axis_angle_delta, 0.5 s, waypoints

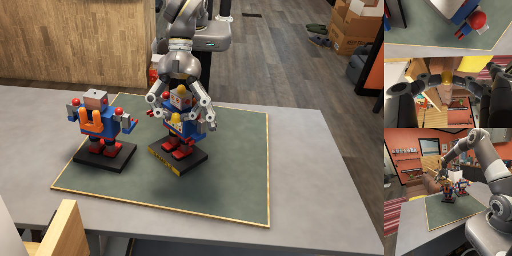R 826 -4 266, 46 0 -89, 9 99 5, 19, tips 0 -25 158, 30 96 176, 0 18 160, -30 95 176. Base. Camera 1499 43 752, -80 -1 -60, -4 100 5

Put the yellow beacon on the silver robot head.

position: -3.6 -10.2 7.0; rotation: -0.01 0.07 -1.00 6.1; gripper: 0.5; thumb: 0.0 0.5 -0.2; index: 0.0 0.0 0.0; middle: 0.0 -0.6 -0.3; ring: 0.0 -0.1 0.1
base: 0.0 0.0 0.1
